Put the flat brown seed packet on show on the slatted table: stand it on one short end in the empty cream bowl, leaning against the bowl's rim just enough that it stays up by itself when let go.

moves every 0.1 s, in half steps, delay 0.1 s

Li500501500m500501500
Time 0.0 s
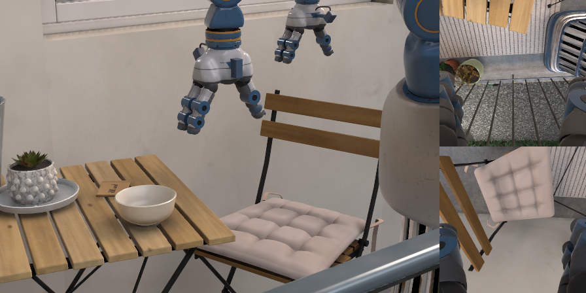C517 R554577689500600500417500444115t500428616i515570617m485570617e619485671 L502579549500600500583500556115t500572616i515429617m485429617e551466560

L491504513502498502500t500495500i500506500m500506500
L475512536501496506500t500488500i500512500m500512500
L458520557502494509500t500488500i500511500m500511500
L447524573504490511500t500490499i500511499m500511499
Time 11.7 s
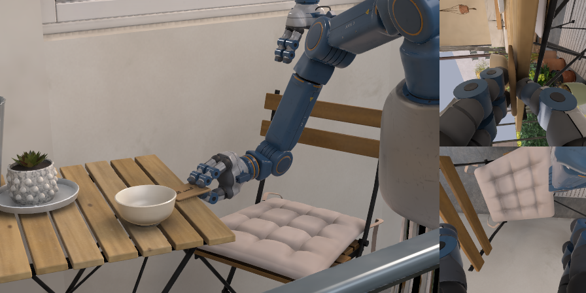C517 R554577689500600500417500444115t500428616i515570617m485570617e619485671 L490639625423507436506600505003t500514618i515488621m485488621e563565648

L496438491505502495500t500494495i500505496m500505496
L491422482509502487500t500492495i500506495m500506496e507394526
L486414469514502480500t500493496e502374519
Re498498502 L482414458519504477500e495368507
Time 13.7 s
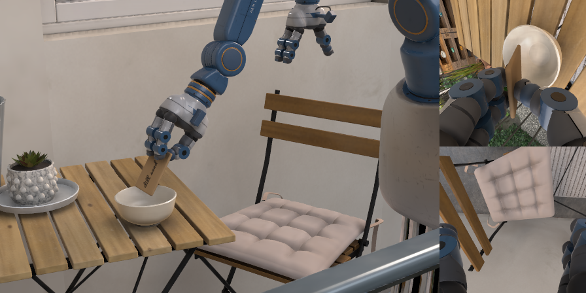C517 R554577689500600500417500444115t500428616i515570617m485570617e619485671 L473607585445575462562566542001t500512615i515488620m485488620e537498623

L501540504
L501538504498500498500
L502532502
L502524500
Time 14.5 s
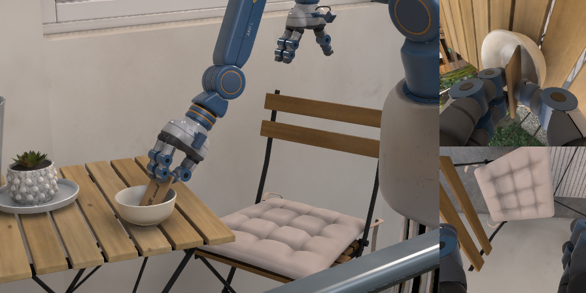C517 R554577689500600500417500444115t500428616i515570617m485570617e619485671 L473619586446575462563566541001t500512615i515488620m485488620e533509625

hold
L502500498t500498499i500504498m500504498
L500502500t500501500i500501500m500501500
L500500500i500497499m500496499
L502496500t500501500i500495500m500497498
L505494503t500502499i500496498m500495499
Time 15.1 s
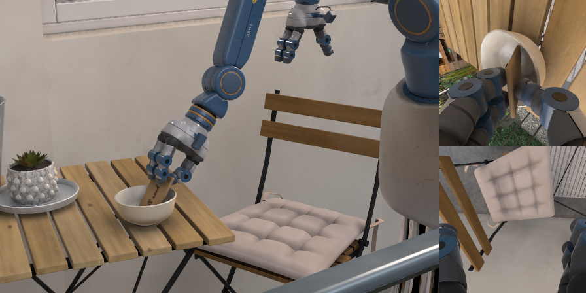C517 R554577689500600500417500444115t500428616i515570617m485570617e619485671 L473619586446575462563566541005t500513616i515486619m485486619e533509625

L509494504t500503499i500496499m500497498
L511494506t500509500i500493498m500492499
L513494509t500509501
L513486509
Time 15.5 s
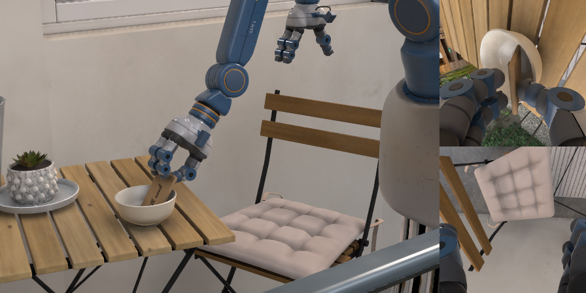C517 R554577689500600500417500444115t500428616i515570617m485570617e619485671 L475618588446575462563566541014t500518615i515482618m485482618e534508626

L512476511
L510462512t500502500m500498500
L508450512
L502442509
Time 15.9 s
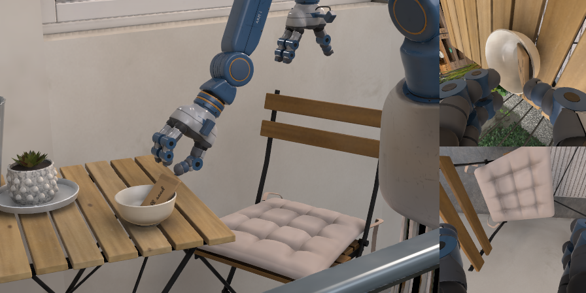C517 R554577689500600500417500444115t500428616i515570617m485570617e619485671 L477611590446575462563566541023t500523616i515478617m485478618e538503628

L497442505
L493448505
L493456503
L496474501
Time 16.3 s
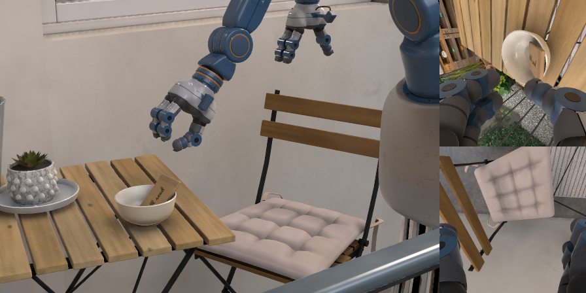C517 R554577689500600500417500444115t500428616i515570617m485570617e619485671 L477599592446575462563566542024t500524616i515478617m485477618e547497632

hold
hold
hold
hold
hold
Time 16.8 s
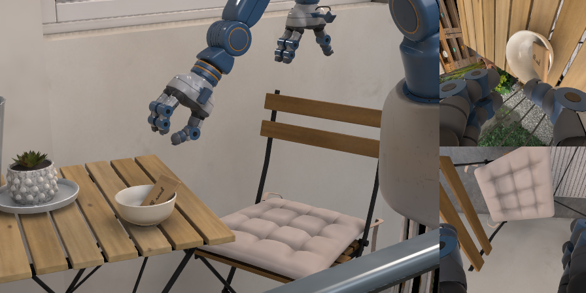C517 R554577689500600500417500444115t500428616i515570617m485570617e619485671 L476597592446575462563566541024t500524616i515478617m485477618e549497634

L500500498
L501500496
hold
L502500498
hold
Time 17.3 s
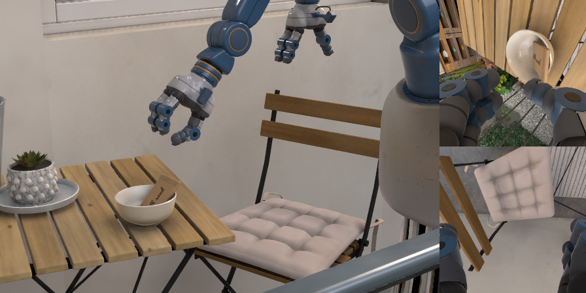C517 R554577689500600500417500444115t500428616i515570617m485570617e619485671 L476597591446575462563566541024t500524616i515478617m485477618e549496633

hold
hold
hold
hold
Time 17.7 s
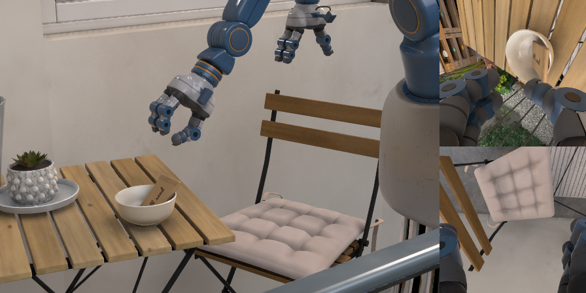C517 R554577689500600500417500444115t500428616i515570617m485570617e619485671 L476598591446575462563566541024t500524616i515478617m485477618e549496633

hold
hold
hold
hold
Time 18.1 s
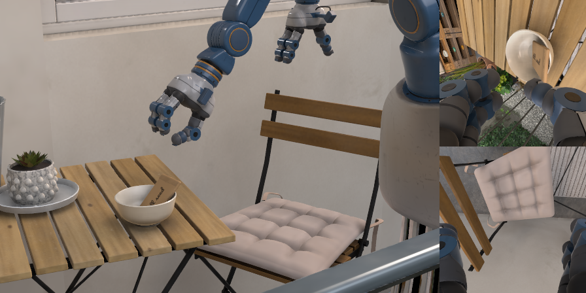C517 R554577689500600500417500444115t500428616i515570617m485570617e619485671 L476598591446575462563566541024t500524616i515478617m485477618e549496633

done
